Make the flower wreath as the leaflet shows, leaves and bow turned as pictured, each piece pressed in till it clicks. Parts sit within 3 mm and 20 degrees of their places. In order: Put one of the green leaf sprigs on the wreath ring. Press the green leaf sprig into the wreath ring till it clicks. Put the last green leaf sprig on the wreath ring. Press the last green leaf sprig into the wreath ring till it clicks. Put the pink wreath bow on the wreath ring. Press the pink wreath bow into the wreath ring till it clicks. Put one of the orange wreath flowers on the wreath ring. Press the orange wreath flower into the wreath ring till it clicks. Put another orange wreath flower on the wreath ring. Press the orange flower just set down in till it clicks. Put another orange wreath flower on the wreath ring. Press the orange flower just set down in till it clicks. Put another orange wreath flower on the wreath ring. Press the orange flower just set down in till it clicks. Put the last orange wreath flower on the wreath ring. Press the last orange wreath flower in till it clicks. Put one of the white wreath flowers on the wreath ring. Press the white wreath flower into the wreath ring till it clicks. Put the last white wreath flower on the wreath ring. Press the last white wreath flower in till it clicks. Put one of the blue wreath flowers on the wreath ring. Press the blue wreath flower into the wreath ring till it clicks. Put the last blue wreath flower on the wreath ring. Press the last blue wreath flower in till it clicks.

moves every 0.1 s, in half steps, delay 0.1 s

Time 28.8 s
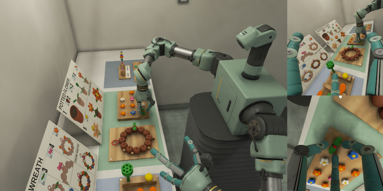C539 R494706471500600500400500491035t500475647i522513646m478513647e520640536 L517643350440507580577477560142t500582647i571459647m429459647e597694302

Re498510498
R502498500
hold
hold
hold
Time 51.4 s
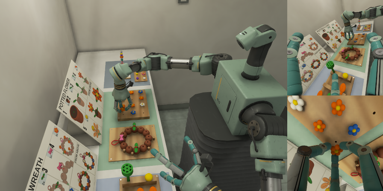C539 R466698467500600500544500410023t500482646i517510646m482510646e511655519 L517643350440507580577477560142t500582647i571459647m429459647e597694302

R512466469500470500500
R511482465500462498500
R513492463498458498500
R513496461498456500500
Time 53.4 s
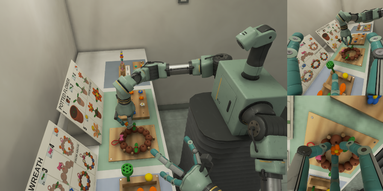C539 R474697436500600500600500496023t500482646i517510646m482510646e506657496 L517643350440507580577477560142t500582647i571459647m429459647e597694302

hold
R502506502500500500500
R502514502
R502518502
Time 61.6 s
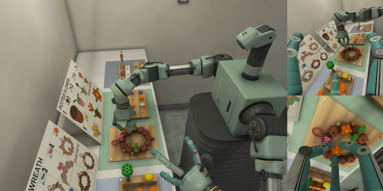C539 R474694419500600500599500510022t500483646i517509647m482511647e505652478 L517643350440507580577477560142t500582647i571459647m429459647e597694302

R518510430i493498497
R512518459
R506516485
hold
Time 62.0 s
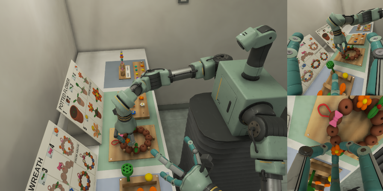C539 R477696407500600500599500510022t500483646i517510647m482511647e507654469 L517643350440507580577477560142t500582647i571459647m429459647e597694302

hold
hold
hold
hold
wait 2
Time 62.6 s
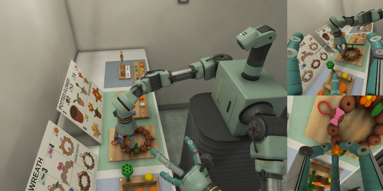C539 R477697406500600500599500510022t500483646i517510647m482511647e507655468 L517643350440507580577477560142t500582647i571459647m429459647e597694302

hold
R501502506496500501500
R501506508492500501500
R501510508492500501500
R501510504494500501500
R502510502
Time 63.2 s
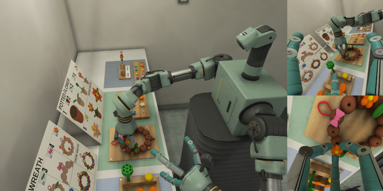C539 R477698407500600496599501510022t500483646i517510647m482511647e507657471 L517643350440507580577477560142t500582647i571459647m429459647e597694302

R502508502
R502508502
R502508502
R502508502
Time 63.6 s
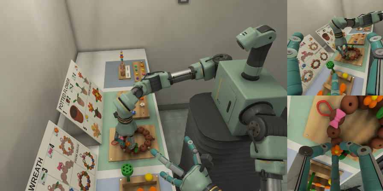C539 R477700407499600495599501510022t500483646i517510647m482511647e507659471 L517643350440507580577477560142t500582647i571459647m429459647e597694302

R502508502
R502506502m507497497
hold
hold
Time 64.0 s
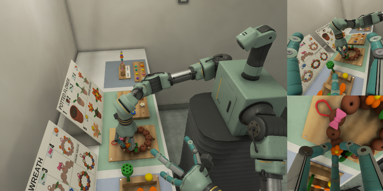C539 R477702407499600495599501510022t500483646i517510647m482511647e507661471 L517643350440507580577477560142t500582647i571459647m429459647e597694302

Ri493498497
hold
Rt500503499i495498498m505497498
Rt500501499i498499499m502499499
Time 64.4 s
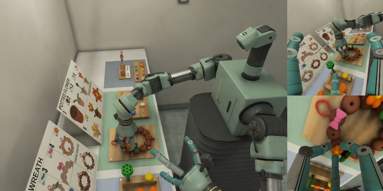C539 R477702407499600495599501510022t500483646i517510646m482511647e507661471 L517643350440507580577477560142t500582647i571459647m429459647e597694302

R502494502t500499500i501500500m500501500
R502486502502500500500t500498500i502501500m498501500
R502478502t500496500i503502500m497502500
R501474504504500501500t500495500i504502500m496502500
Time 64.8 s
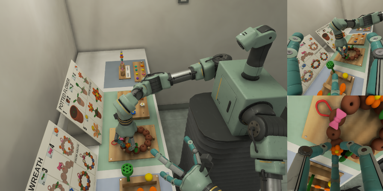C539 R477702407499600496599501510025t500482646i518511647m481512647e507660471 L517643350440507580577477560142t500582647i571459647m429459647e597694302

R501478508504500499500t500493500i505503500m496502500
R493484519506500499500t500494500m498501500
R488492529i502501500
R488500529
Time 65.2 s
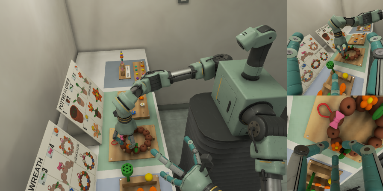C539 R476698408500600498599500510037t500474646i523513647m477514647e507656471 L517643350440507580577477560142t500582647i571459647m429459647e597694302

R493506521502500500500
R499512510
R501518504
R502522502
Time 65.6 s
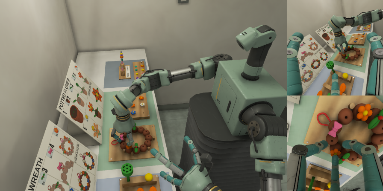C539 R474699412500600500599500510038t500473646i523514647m477514647e506657473 L517643350440507580577477560142t500582647i571459647m429459647e597694302

R502526502
Rm497501502
hold
R501504506502500500500m493504504
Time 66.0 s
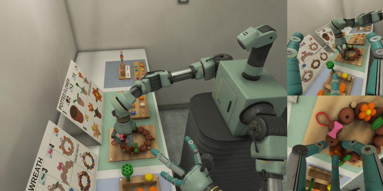C539 R474701412500600499599500510034t500473646i523514647m481511643e507659473 L518643350440507580577477560142t500582647i571459647m429459647e597694302

R501488508m492504505
R502472529m491504505
R505462551m493504504
R506468586m498501500e493490578
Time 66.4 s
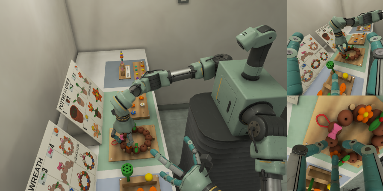C539 R474700413500600500599500510039t500473646i523514647m475514648e506657474 L517644350440507580577477560142t500582647i571459647m429459647e597694302

R507482608m503499498
R508494622
R507498624
R507500622
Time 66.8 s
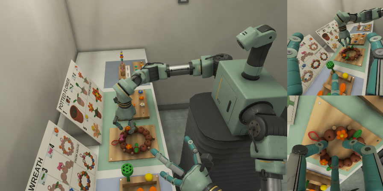C539 R475696432499600500599501510039t500473646i523514647m475514647e506656493 L517643350440507580577477560142t500582647i571459647m429459647e597694302

R507498622
R507498624e529510599
R507498624e535510598
R507500624e538512590
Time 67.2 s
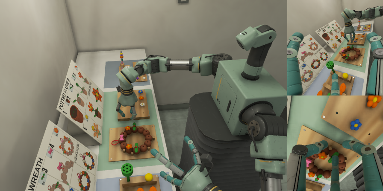C539 R476696455499600500599501510039t500473646i523514647m476514647e510656514 L517643350440507580577477560142t500582647i571459647m429459647e597694302

R507500622
R507512610
R506526592
R504542557
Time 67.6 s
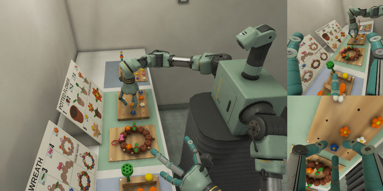C539 R477697477500600500599500510039t500473646i523514647m476514647e518658531 L517643350440507580577477560142t500582647i571459647m429459647e597694302

R502546527
R501542506
R502532500
R502516500
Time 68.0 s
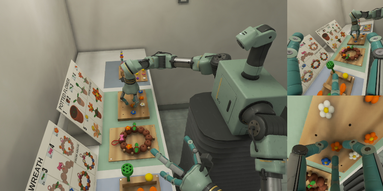C539 R478705485500600500599500511039t500473646i523514647m476514647e523665535 L517643350440507580577477560142t500582647i571459647m429459647e597694302

R502504500
hold
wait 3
R502498500
hold
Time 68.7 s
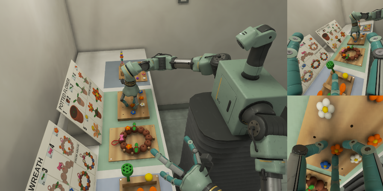C539 R478708484500600500599500510039t500473646i523514647m476514647e523667535 L517643350440507580577477560142t500582647i571459647m429459647e597694302

hold
R502502500t500505500i496497500m504497500
R502504500
Rt500505500i496497500m504497500
Rt500505500i495498500m504498500
Rt500505500i495498500m505498500
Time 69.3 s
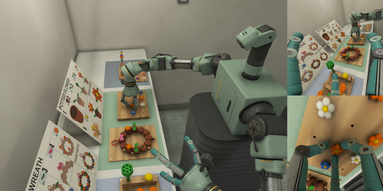C539 R478708484500600500599500510030t500478646i520511647m479512647e523667535 L517643350440507580577477560142t500582647i571459647m429459647e597694302

Rt500505500i495498500m505498500
Rt500505500i499500500m501500500
Rt500502499i495497498m504498498
R502496502t500504497i492495496m507496496
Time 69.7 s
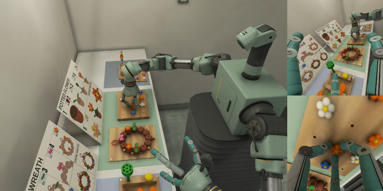C539 R478708484500600500599500510024t500482647i518510647m482511647e523667535 L517643350440507580577477560142t500582647i571459647m429459647e597694302

R502488502
R502476502i493496497
R502468500i493497497m506497498
R502458500e492476499
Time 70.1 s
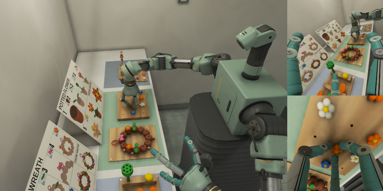C539 R478706484500600500599500510022t500482646i517509647m482510646e523666535 L517643350440507580577477560142t500582647i571459647m429459647e597694302

R502450498t500504499e489472494
R504444484500506500500e483460490
R509446465500512500500
R516462442500524500500
